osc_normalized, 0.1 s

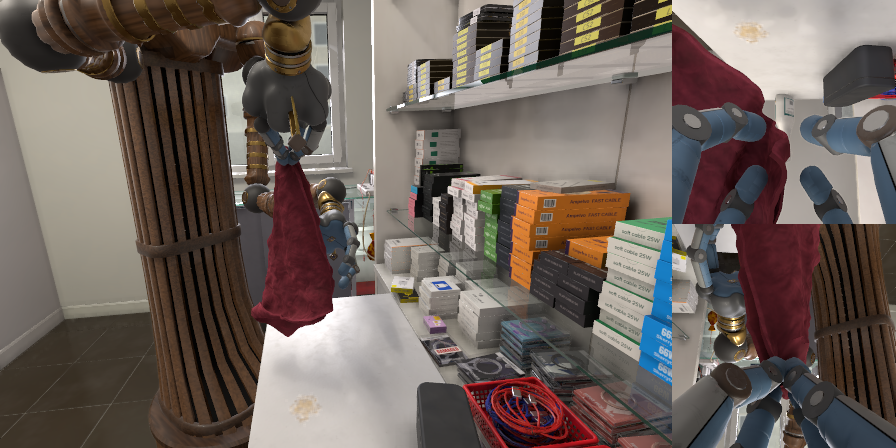R 698 -232 1246, -56 47 -68, -82 -23 52, 3, tips 0 -8 181, 8 2 183, 1 14 184, -12 -2 184. L 691 -119 972, 53 -67 -52, 33 73 -60, 46, tips 0 32 179, 34 0 179, 0 -34 179, -34 0 179. Camera 1159 -672 1273, -61 75 -24, 78 62 -4

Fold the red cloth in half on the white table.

[0.000, 0.000, 0.000, 0.000, 0.000, 0.000, 1.00, 0.000, 0.000, 0.000, 0.000, 0.000, 0.000, 0.000, 0.000, 0.000, 0.000, 0.000, 0.000, 0.000, 0.000, 0.000, 0.000, 0.000, 0.000, 0.63, 0.000, -0.010, 0.000, -0.007, 0.000, 0.000, 0.000, 0.007, 0.000, 0.006, 0.000, 0.000]
